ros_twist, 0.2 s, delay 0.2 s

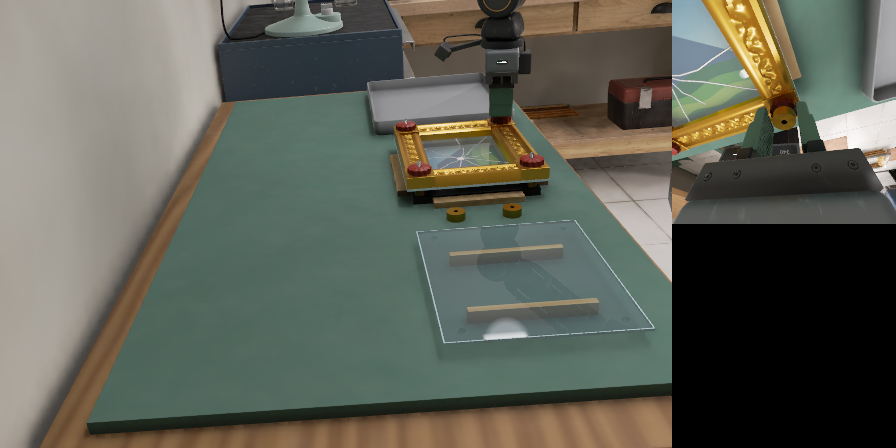R 466 -73 90, 0 0 -100, 9 -100 0, 31. Base. Camera 362 1163 448, 30 -86 -42, -95 -29 -8

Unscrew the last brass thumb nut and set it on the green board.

twist: {linear: {x: 0.000, y: 0.000, z: 0.000}, angular: {x: 0.00, y: 0.00, z: 0.00}}
gripper: {position: 0.000}
cmd_vel: {linear: {x: 0.000, y: 0.000}, angular: {z: 0.00}}
